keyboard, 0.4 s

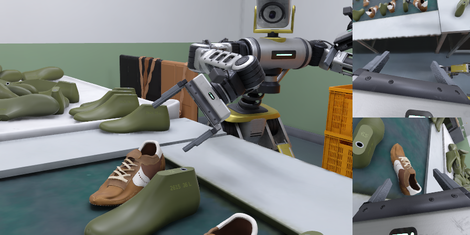R -6 201 800, -81 56 -15, -58 -75 33, 110. L 540 68 1206, -55 62 -56, -44 35 82, 110. Camera 324, 0 22 97, 100 -1 0

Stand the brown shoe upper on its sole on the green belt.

R> d3 r8 s1
